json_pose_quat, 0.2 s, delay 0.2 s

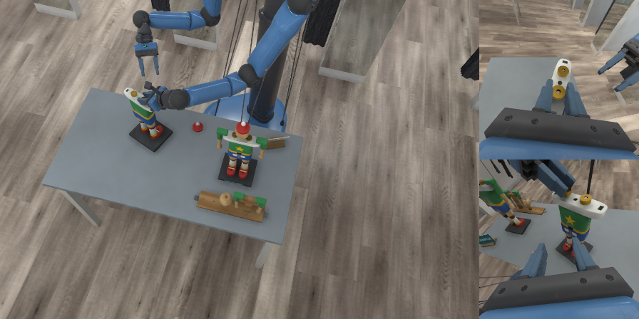R 491 -204 304, 49 67 -56, 81 -59 0, 50. L 609 -102 332, 19 -81 -56, -97 -23 1, 26. Base. Camera 1070 760 1637, -36 -27 -89, -68 74 5
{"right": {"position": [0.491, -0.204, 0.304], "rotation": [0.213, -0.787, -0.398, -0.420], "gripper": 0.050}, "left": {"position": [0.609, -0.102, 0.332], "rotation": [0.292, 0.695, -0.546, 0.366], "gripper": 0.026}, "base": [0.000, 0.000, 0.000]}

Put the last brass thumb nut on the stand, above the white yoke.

{"right": {"position": [0.491, -0.204, 0.303]}, "left": {"position": [0.610, -0.105, 0.330], "rotation": [0.249, 0.717, -0.567, 0.320], "gripper": 0.039}}
